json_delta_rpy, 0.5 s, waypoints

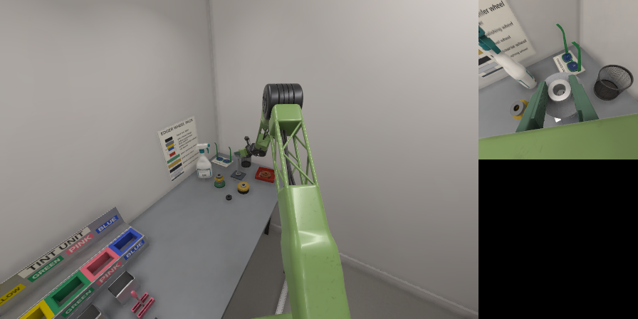R 1086 68 212, 68 54 -50, 62 -78 0, 37. Head -7 33. Camera 28 184 851, 83 -10 -55, -12 -99 0

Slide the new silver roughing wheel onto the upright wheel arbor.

{"arm": {"position": {"x": -0.3, "y": -0.3, "z": -95.7}, "rotation": {"roll": 0.1, "pitch": 0.0, "yaw": 0.0}, "grip": 0.27}}
